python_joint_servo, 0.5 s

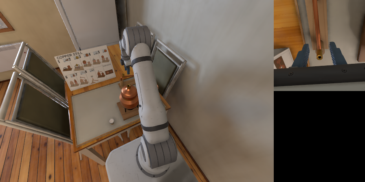R joints 11 46 79 0 55 80, 686 -118 165, 0 0 -100, -100 1 0, 44. Torso joints 483. Camera -6 117 772, 58 -27 -77, -42 -91 0
arm.servo_j([0.187, 0.795, 1.384, 0.002, 0.964, 1.389])
arm.gripper.move(0.044)
torso.move(0.483)

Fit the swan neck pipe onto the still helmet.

arm.servo_j([0.187, 0.810, 1.387, 0.002, 0.945, 1.389])
